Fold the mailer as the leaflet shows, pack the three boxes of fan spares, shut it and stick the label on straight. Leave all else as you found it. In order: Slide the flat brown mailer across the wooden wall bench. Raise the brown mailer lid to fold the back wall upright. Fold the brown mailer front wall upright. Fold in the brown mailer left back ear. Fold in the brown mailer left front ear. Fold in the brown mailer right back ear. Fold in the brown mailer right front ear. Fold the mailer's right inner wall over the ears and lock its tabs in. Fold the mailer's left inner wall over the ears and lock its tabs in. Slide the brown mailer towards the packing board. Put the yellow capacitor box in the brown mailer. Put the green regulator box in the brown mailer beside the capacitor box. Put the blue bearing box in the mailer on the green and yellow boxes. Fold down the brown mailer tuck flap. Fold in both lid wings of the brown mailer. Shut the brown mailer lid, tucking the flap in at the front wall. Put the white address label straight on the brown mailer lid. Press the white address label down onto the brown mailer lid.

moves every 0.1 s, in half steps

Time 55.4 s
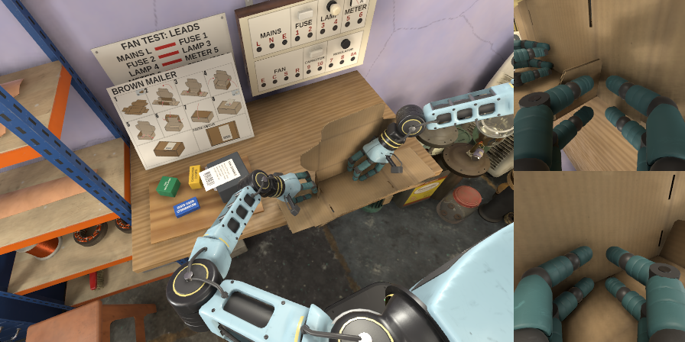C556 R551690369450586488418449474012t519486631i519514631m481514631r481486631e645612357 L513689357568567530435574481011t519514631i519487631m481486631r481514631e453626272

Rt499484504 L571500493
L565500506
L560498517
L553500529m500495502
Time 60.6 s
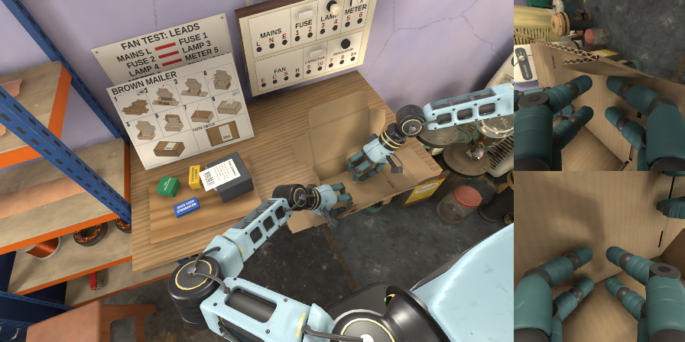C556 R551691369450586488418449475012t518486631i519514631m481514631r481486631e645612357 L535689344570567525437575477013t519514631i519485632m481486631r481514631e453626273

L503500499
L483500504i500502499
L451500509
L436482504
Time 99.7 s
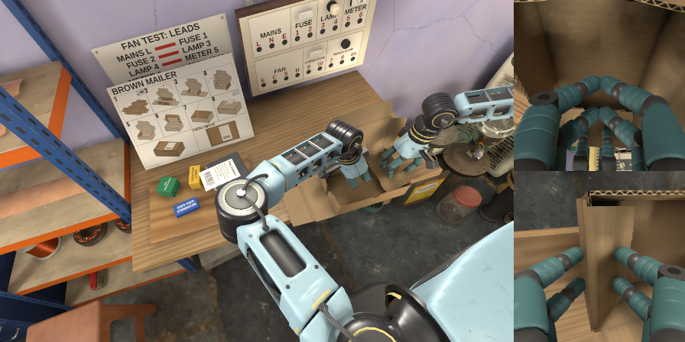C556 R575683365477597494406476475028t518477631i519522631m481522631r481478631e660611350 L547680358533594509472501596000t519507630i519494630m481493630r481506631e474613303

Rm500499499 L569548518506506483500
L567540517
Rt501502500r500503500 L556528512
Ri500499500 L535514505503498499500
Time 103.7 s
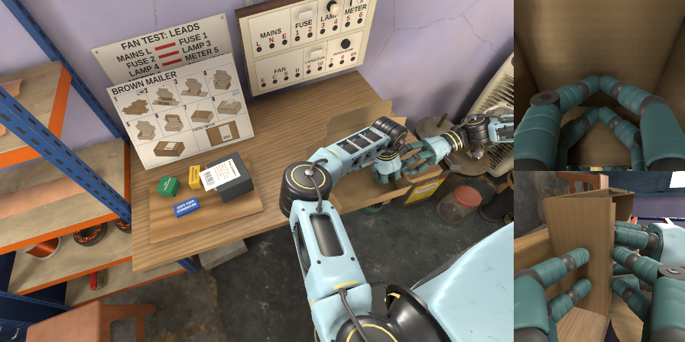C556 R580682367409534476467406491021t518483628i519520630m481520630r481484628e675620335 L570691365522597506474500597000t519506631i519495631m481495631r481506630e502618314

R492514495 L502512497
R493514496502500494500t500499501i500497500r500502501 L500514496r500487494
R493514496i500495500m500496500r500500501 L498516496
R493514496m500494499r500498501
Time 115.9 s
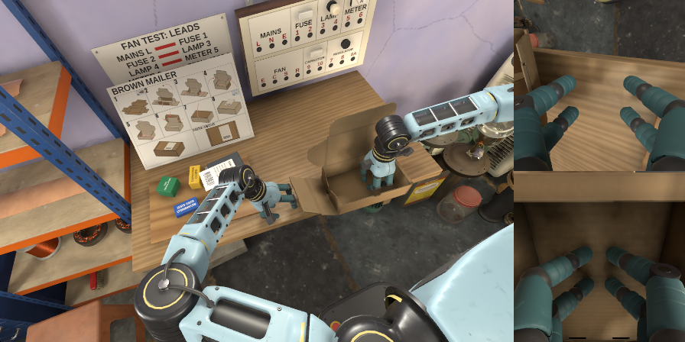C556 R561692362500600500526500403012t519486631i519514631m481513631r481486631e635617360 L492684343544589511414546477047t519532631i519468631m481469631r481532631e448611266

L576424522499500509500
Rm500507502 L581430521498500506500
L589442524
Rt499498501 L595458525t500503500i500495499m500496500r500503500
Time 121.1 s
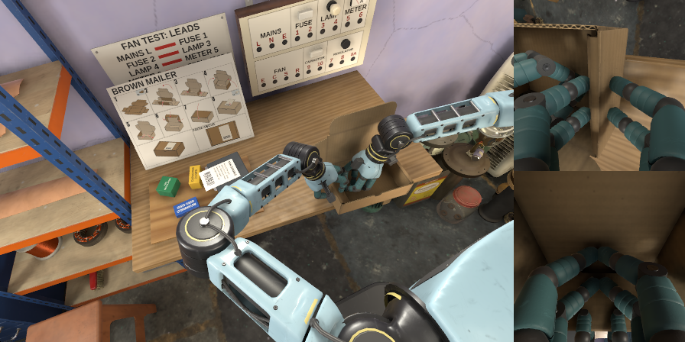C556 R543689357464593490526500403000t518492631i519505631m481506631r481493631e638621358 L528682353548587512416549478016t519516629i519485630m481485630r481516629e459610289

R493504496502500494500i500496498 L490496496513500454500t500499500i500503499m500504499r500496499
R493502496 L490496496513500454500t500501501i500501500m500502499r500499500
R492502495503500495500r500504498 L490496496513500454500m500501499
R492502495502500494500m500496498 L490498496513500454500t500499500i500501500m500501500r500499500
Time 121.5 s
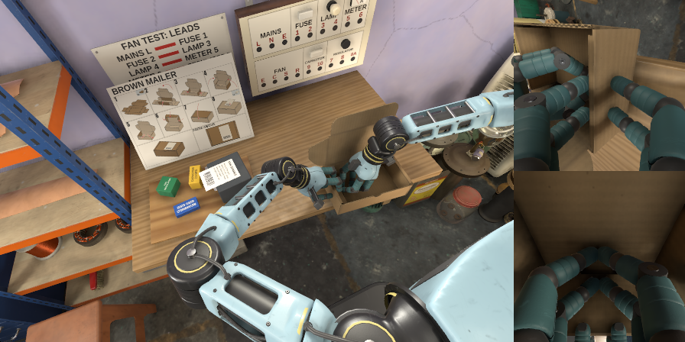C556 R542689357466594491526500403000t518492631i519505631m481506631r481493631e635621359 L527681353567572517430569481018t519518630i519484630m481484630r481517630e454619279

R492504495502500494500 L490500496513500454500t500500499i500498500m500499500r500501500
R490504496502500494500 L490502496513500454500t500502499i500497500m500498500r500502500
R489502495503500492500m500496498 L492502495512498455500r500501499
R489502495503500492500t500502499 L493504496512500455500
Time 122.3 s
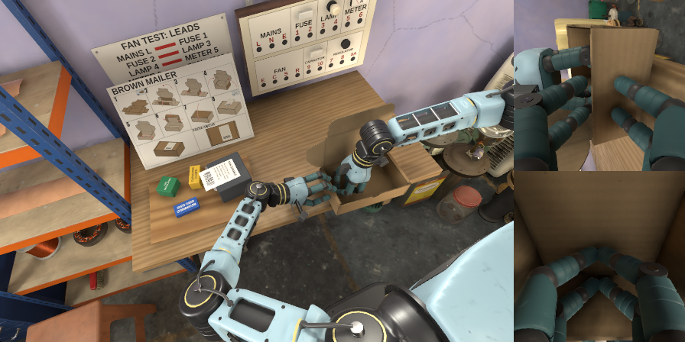C556 R538690356477597494526500403000t518492631i519505631m481506630r481493630e626621360 L524681352591532525469595492025t519522630i519481630m481481630r481521630e456636269

R473506490502500494500 L513500501500500496500r500497500
R470508491m500497499 Lt500497500
R473508490 L518500502r500496500
hold
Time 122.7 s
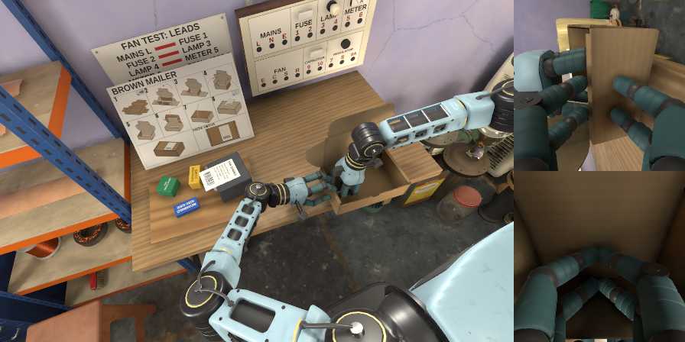C556 R534691355479598494526500403000t518492630i519505630m481506630r481493630e621621360 L524681352592531525470595492023t519521630i519481630m481481630r481520630e456637269

Lt500497500
Rt500512494i500481489m500482490r500519490 Lr500497500
Rt500523485i500466474m500467475r500534475
Rt500530478i500459461m500459462r500542462
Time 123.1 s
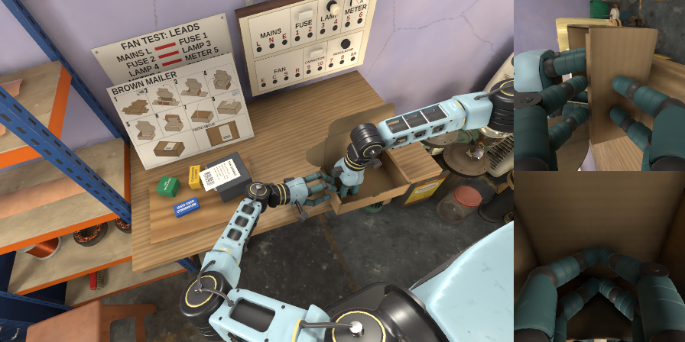C556 R534691355479598494525500403000t518494629i519504630m481504629r481495629e620621360 L524681352592531525470595492023t519520630i519481630m481481630r481520630e456637269

Ri500460462r500541463
R495502497t500528480i500460462m500459463
R495504497i500459462 L514500500500502500500
R493506496 L513508499497502508500
R493508496t500528480r500541463 L510514499497502512500r500496500
R495510497t500529480m500459463 L508516498498500511500r500497500
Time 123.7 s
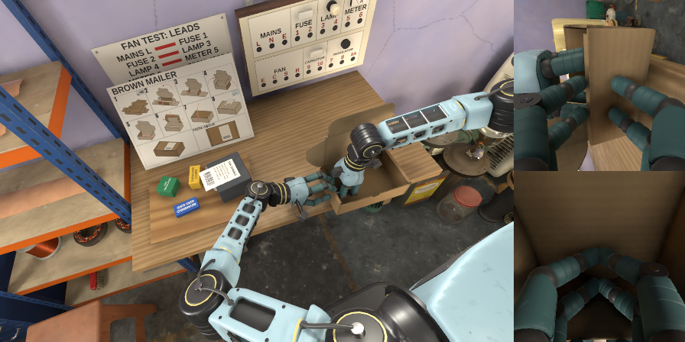C556 R534691354479598495525500403000t518495629i519503629m481504629r481495629e620621360 L524682352591535524466594491022t519518629i519480631m481480630r481517629e456636269

R497512498t501527482i500461465m500461466r500539466 L507516497498500506500i500501499
R498512499t501521486i500468474m500467474r500533474 L507514497t500501500i500503499r500501500
R500514500t500516491i500475483m500475483r500526483 L506514499498502503500t500501500m500504499r500502500
R502516501t500523484i500466471m500465471r500535471 L506516499i500506499r500503500
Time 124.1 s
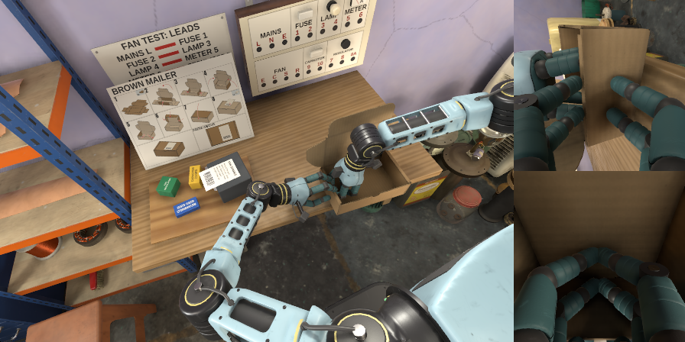C556 R534691354479598495525500403000t519494629i519503629m481504630r481495630e620621360 L524683352590536525465593491026t519518630i519476630m481476631r481516629e456636269

Rt500528480i500461463m500460463r500540463 L506520499t500501500i500508499m500507499
Rr500541463 L506522499m500509498r500502500
Rt500499502i500502502m500501501r500500501 L506522499i500511498
Li500514497m500513497
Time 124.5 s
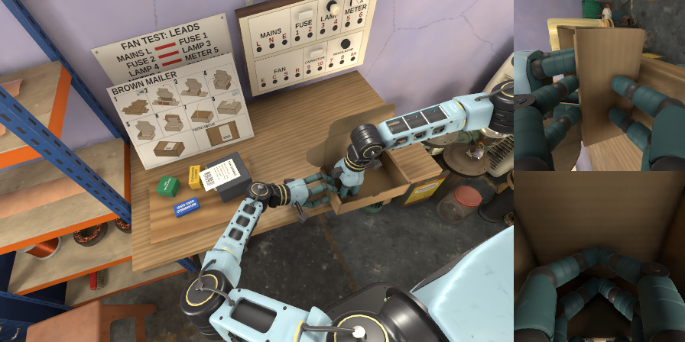C556 R534691354479598495525500403000t519494629i519503629m481504630r481495630e620621360 L524684352590536524465593491030t519519630i519473631m481473631r481518629e456636270

Rr500501501 L508518498i500516496m500515497
Rt500501502 Li500518496m500517497
Ri500500501m500498500r500503500 Li500519495m500518496
Rt500499501m500498499r500502499 Li500521495m500520496
R501518498t500511494i500481490m500478488r500522488 Li500522494m500521495
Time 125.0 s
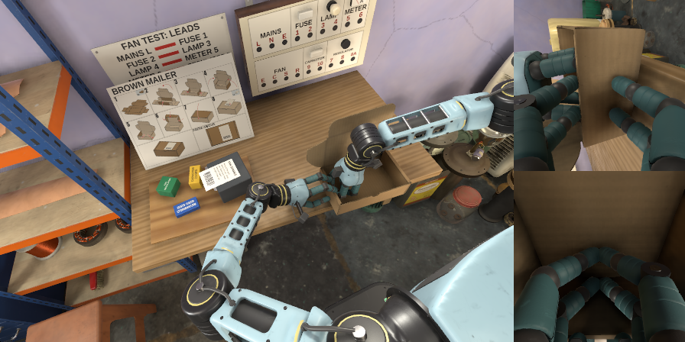C556 R534691355480598495526501403000t518494630i519506630m481506631r481494631e620621360 L524684352590536525465593491030t519519630i519473631m481473631r481519629e457637270

Rt500522486i500466475m500463472r500537472 L506518499i500523494m500522495
R503516499t500529479i500459463m500457460r500543460 L506516499i500524493m500523494
R504512500i500460464m500458461 L504508498i500525493m500523494
R506508502 L499502497i500525492m500524493
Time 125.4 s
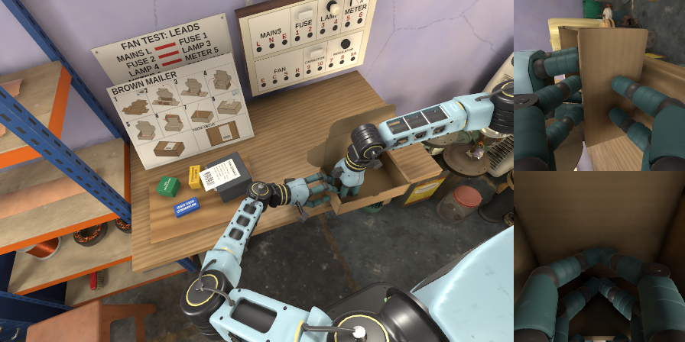C556 R534691354479598495526500403000t518495629i519504629m481504630r481495631e620621360 L524683352590536524465593491026t519519630i519478631m481478631r481519629e456636270

R508506503 L498496496i500525492
R520498506500500500500 L496490495497500508500m500522492
R540488511502500494500 L492482495496500514500i500521492
R560470514501500491500e542468505 L485474493493500522500m500517493
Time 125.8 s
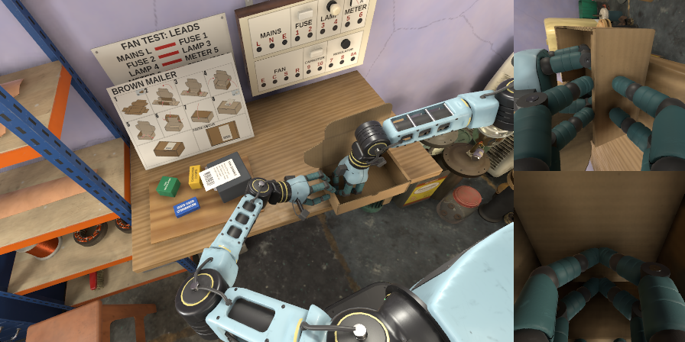C556 R538690356481598495525500403000t518495629i519504629m481504630r481495631e623621360 L524680352588540524461592490014t519520630i519489628m481490628r481519629e455634269

R569446515502500489500e552458505 L481468493491500530500i500514493m500512494
R572424513503500492500 L483470494492500531500i500507496m500506497
R571410512503500492500 L492478495t500501500i500491503m500491503r500501501
R561420508t501525483i500463469m500461466r500540465 Lt500502501i500481507m500482506r500503502
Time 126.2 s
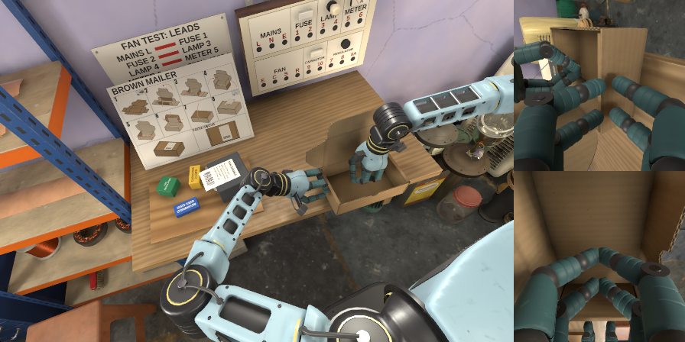C556 R550677358485599497525501403000t518495629i519504629m481504630r481495631e633613360 L521676351581554522448584486008t519520630i519496625m481495626r481519629e452626269

R539450506t501511493i500479486m500478484r500523483 Li500480507m500481506
R518478502t500492500i500504499m500504498r500497497 Lt500502501i500485504m500486504r500503501
Rt500483502i500517502m500517500r500484500 Li500492502
Ri500518502m500517501r500484501 Li500496501
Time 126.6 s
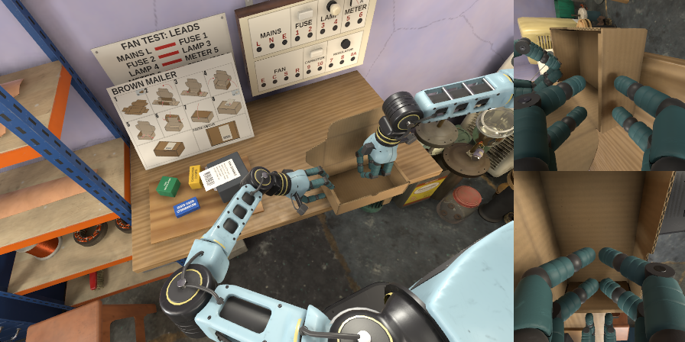C556 R553673359486599497525500403002t519489629i519507629m481508629r481492629e637610360 L521676351581554522448584486027t519522631i519479631m481479631r481522631e451625269

Lt500501500
Ri500507501
Rt500499500 Lm500499500
Rt500501500m500501500r500499500
Rt500501500
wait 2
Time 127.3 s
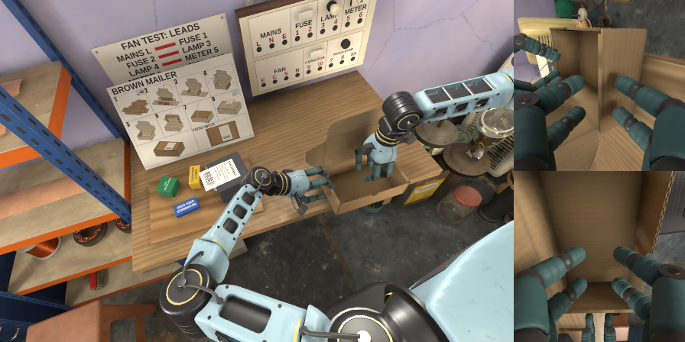C556 R553673359486599496525500403026t519479631i519521631m481522631r481479631e637610360 L521676351581554522448584486029t519523631i519477631m481477631r481523631e451625269

hold
hold
R503500499
L502500497
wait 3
R530480493499498502500 L504494500495500516500t500497500i500502500m500503500r500497500
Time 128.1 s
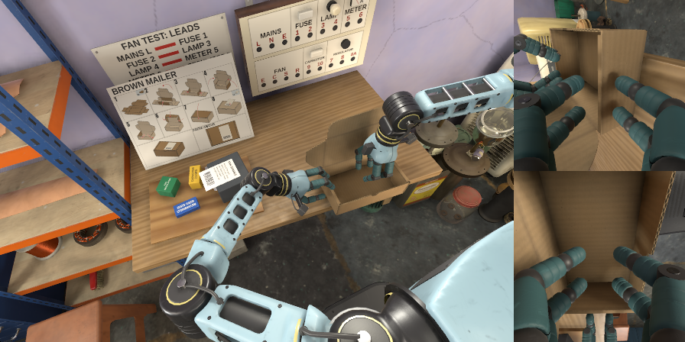C556 R554673359486599496525500403026t519479631i519521631m481522631r481479631e637610360 L521676351581554522448584486029t519523631i519477631m481477631r481523631e451625269

R560462488 L511492502490500531500i500505499m500505499r500495499
R582446483500496504500 L517488504487500542500i500502500m500503500r500498500
R585446483500496504500 L520488506487498546500t500498500i500506499m500505499r500496499
R559462486498496503500 L517488506489498547500t500501500i500501500m500499500r500501500
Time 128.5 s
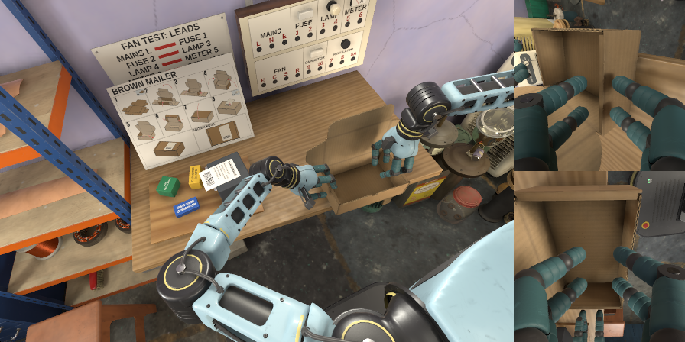C556 R563667357484599496527500404026t519479631i519521631m481522631r481478631e650607356 L522675351571568519434573482023t519520631i519480631m481480631r481520630e452618274

L516488505489498547500t500500501i500499500m500499500
R509494496 L514488504487498546500m500498501r500501501e529440562
L514492504488498545500i500499500r500501500e537444564
L514504504490498538500t500497499i500506499m500505499r500495499
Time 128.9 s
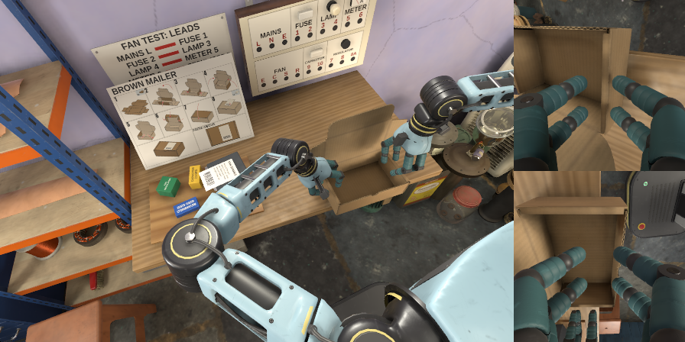C556 R569663356483598495528500404026t519479631i519521631m481522631r481478631e654607354 L524674352549586513417551476023t519520632i519480631m481480631r481520631e456608284

L512518503492498531500t500498499i500502500m500502500r500498500
L507542500495500518500t500496499i500504499m500505499r500496499
L503556499t500501500i500499500m500499500r500502500
L499546497t500500501i500498501m500499501r500501501
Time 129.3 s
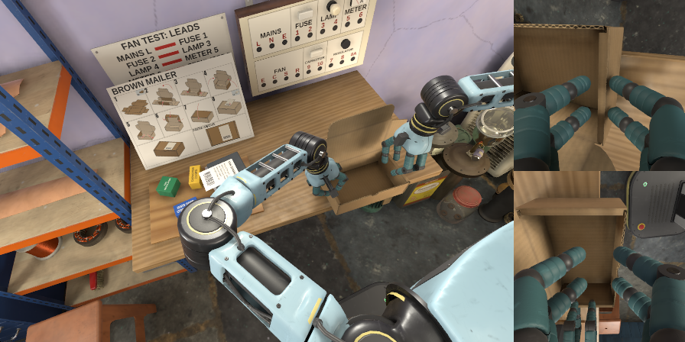C556 R569663356484599495528500404026t519479631i519521631m481522631r481478631e654606354 L526680353533594509410535474017t519517631i519484630m481483630r481517630e461606291

L499524497i500498501r500501501
hold
hold
hold
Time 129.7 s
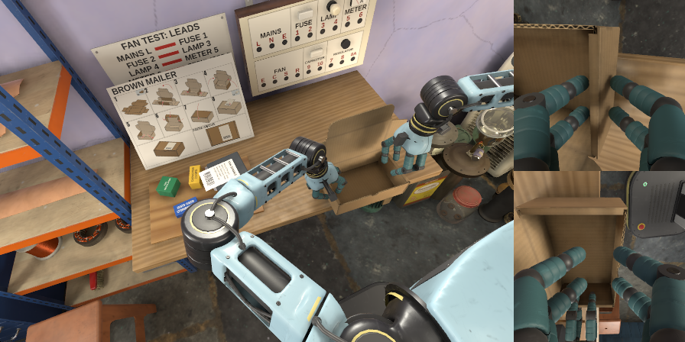C556 R569663356484599495528500404026t519479631i519521631m481522631r481478631e654606354 L526683353533594509410535474020t519518632i519482631m481481631r481518631e461608291

hold
hold
hold
L498498499
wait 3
Lt500494499i500505500m500506499r500495500
hold
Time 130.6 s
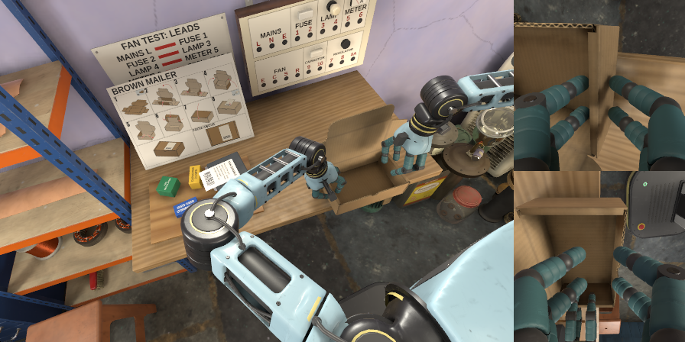C556 R569663356484599495528500404026t519479631i519521631m481522631r481478631e654606354 L526683353533594509410535474018t519517632i519483631m481482631r481518631e461608291

Lt500494500i500505500m500506500r500495500
Lt500496500i500505500m500505500r500495500
Lt500498499i500504499m500503499r500497499
Lt500494497i500509496m500509496r500491496
Lt500491495i500515493m500515493r500486493
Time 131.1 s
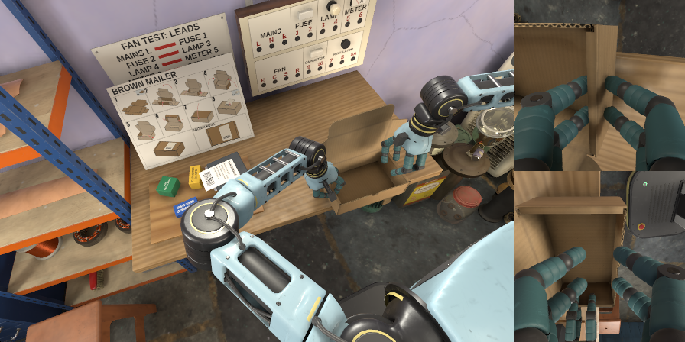C556 R569663356484599495528500404026t519479631i519521631m481522631r481478631e654606354 L526683353533594509410535474009t519512631i519487631m481487631r481512631e461608291

Lt500490496
L496498500t500491496
L477498509
L455498521
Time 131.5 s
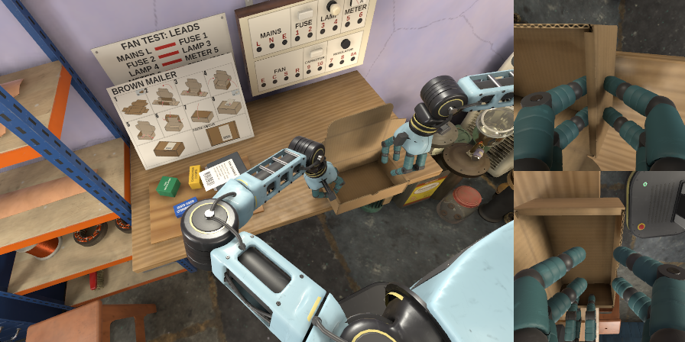C556 R569663356484599495528500404026t519479631i519521631m481522631r481478631e654606354 L525683353533594509410534474006t519511630i519489631m481489630r481511630e461608291

L440500531t500492497r500488495
L432498535
L431498537
L432498535
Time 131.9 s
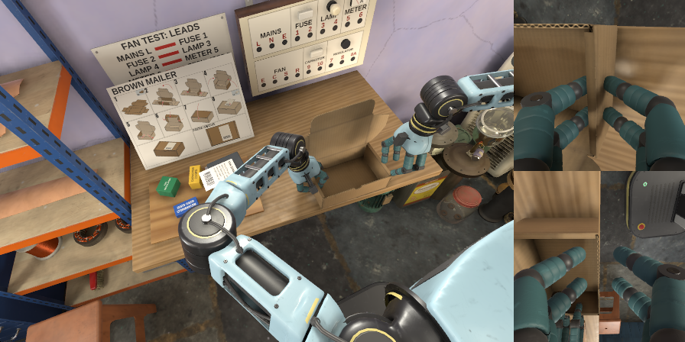C556 R569663356484599495528500404026t519479631i519521631m481522631r481478631e654606354 L515683359533594509410535474006t519511630i519489631m481489630r481511630e460609290

L434498536
L434498536
L432498535502500501500
L436498533t500494497i500511495m500510495r500491496
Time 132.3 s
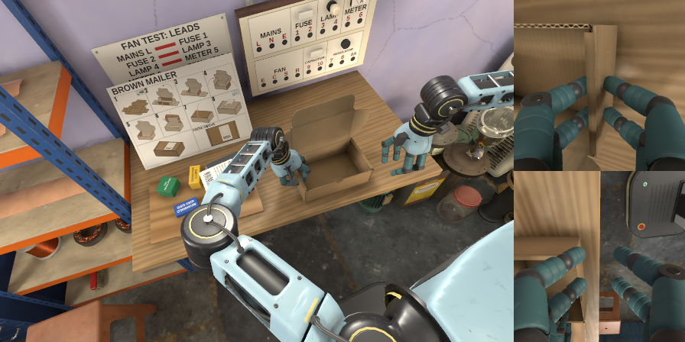C556 R569663356484599495528500404026t519479631i519521631m481522631r481478631e654606354 L502683366533594509410535474006t519511630i519489631m481489630r481511630e461611290

L455498521t500498499i500504499m500504499r500497499
Lt500501500i500499500m500499500r500501500
Lt500503500i500497500m500497500r500503500
Lt500505500i500495500m500495500r500505500
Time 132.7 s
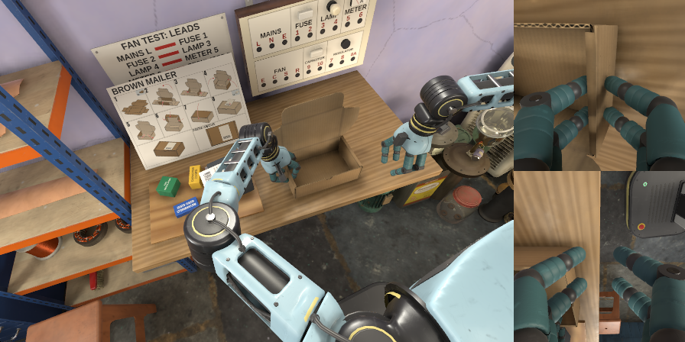C556 R569663356484599495528500404026t519479631i519521631m481522631r481478631e654606354 L496683369533594509410535474008t519512630i519487631m481487631r481512630e462612291

Lt500506501i500494500m500494500r500507501
Lt500505501r500505501
hold
L501496498t500505500i500495500m500495500r500505500
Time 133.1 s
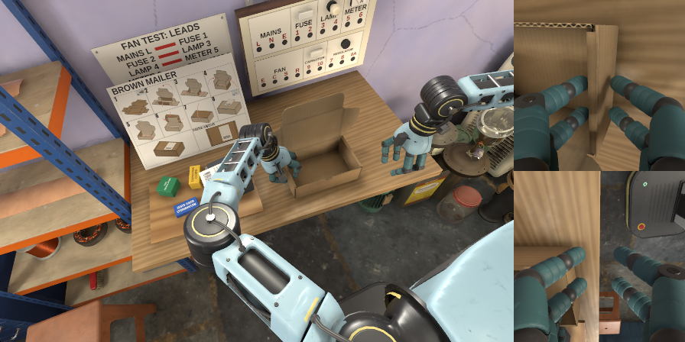C556 R569663356484599495528500404026t519479631i519521631m481522631r481478631e654606354 L496683369533594510410534474020t519518631i519482631m481481631r481518631e462612291

L501476498r500505500
L501452498t500504500i500496500
L499434497
L499432497
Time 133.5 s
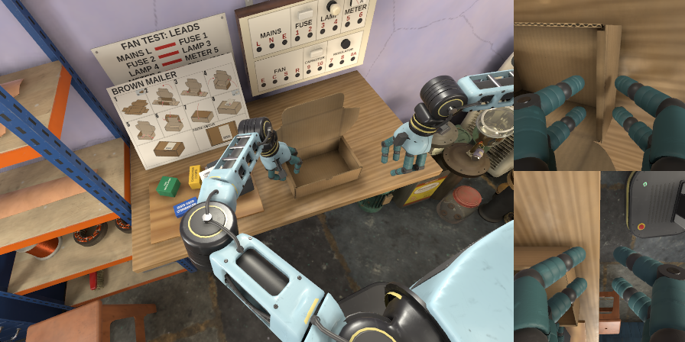C556 R569663356484599495528500404026t519479631i519521631m481522631r481478631e654606354 L496678369533594510410534474029t519523631i519478631m481478631r481522631e461609290

L499452497
hold
hold
hold
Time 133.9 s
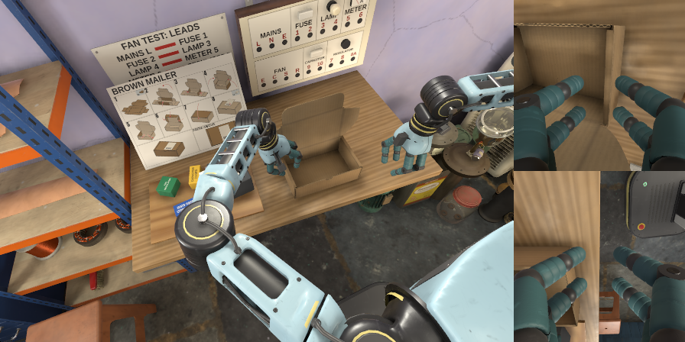C556 R569663356484599495528500404026t519479631i519521631m481522631r481478631e654606354 L496671369533594510410534474030t519523631i519477631m481477631r481523631e460606290

hold
R536500518501494503500 L480488490502516504500t500506500i500494500m500494500r500506500
R571500538500488504500 L460478481503532507500t500518500i500482500m500482500r500518500
R597498553500482504500 L445472474505542508500t500529500i500471500m500470500r500529500
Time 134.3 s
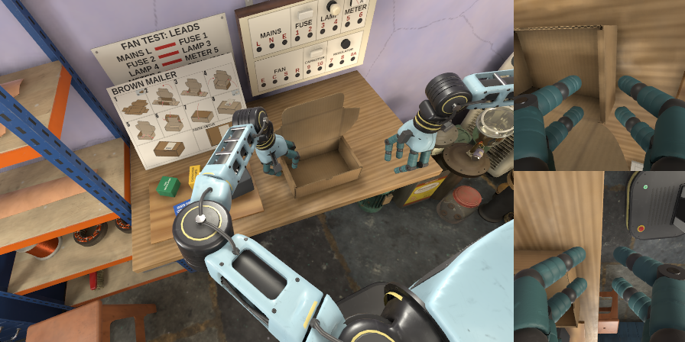C556 R574663359483598494531500405026t519479631i519521631m481522631r481478631e659607351 L493669368532594508407533482041t519529631i519472631m481472631r481528631e460606289

R597498553498482503500 L443470473506544509500t500526500i500473500m500473500r500527500
R569498537499488502500 L442474472505544510500
R536500518 L439478473505544510500m500491499
R510500504500498500500 L439484473504544509500
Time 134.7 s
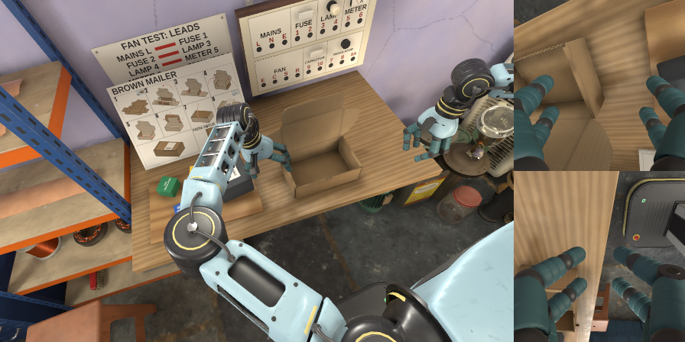C556 R587663366481598492539500408026t519479631i519521631m481522631r481478631e669607344 L483665363528596503404528508091t519554631i519446631m481447631r481553631e457604286

L439488473504544509500m500498500
L440494471505544510500
L440498471505544510500
R501498498 L440502471505544510500
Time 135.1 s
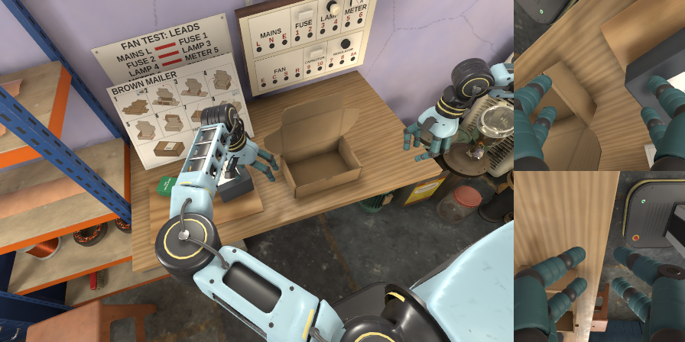C556 R587663366481598492539500408026t519479631i519521631m481522631r481478631e669607344 L473663359524597500408523531093t519555631i519445631m481445631r481554631e455603283

L442502472506544509500
L441502474505544510500
L442502472505544510500
L442502472505544510500
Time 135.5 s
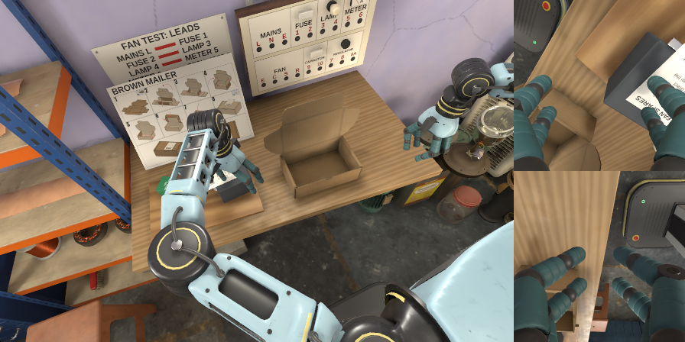C556 R587663367481598492539500408026t519479631i519521631m481522631r481478631e669607344 L461664354517598497420516558093t519555631i519445631m481445631r481554631e453603279

L442502472505544510500
L440502471505544510500
L440502471505544510500
L442502472505544510500e491496480
